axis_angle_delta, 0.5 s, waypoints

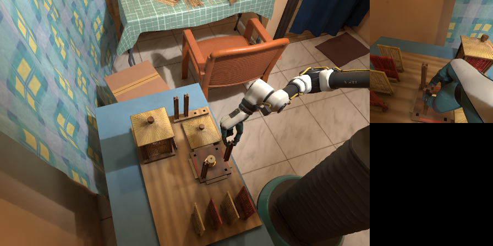R 495 -339 251, 16 47 -87, 96 -28 2, 4, tips 16 34 124, 15 60 125, 6 45 62, -10 43 56, -22 42 51. Base. Camera 844 -23 1100, -23 -47 -85, -91 42 1

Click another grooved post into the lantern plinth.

position: 0.1 2.6 -3.4; rotation: 0.03 0.01 1.00 7.1; gripper: 0.0; thumb: 0.1 1.1 -0.3; index: 0.2 -1.1 -0.4; middle: 0.0 0.0 0.0; ring: 0.0 0.0 0.0; little: 0.1 -0.1 0.0
base: 0.0 0.1 -0.1
